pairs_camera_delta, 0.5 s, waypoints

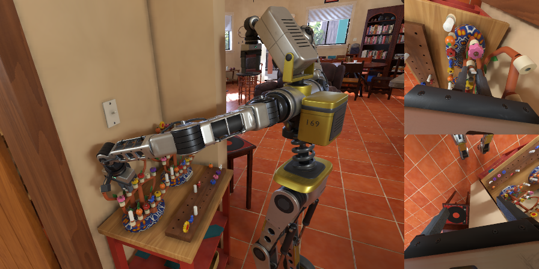R 247 -329 1099, 6 92 38, -72 30 -62, 110. L -298 213 862, 4 72 70, -93 -23 29, 20. Base. Camera 1456, -6 -92 -38

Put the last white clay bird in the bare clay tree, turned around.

L: position x=+46 y=-50 z=+22 rotation rx=-0.4 ry=+0.4 rz=-0.9 | base forward=+0 left=+0 turn_left=+0.0
